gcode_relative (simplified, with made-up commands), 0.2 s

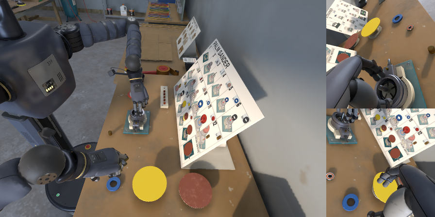R 443 -239 152, 0 0 -100, 64 77 0, 60, tips 15 9 124, 24 84 126, 6 84 125, -10 40 66, -22 39 59. L 419 102 84, 1 -1 -100, -49 87 -1, 44, tips 15 -17 124, 24 -76 126, 6 -77 126, -10 -40 59, -21 -39 54. Base. Camera 624 -430 656, -10 70 -70, 98 20 6

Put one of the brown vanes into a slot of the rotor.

T2 G91 G1 X0.0 Y0.0 Z0.0 A0.0 B0.0 C0.0 S45.3
T2 M100 (little) -0.9 0.1 -1.0
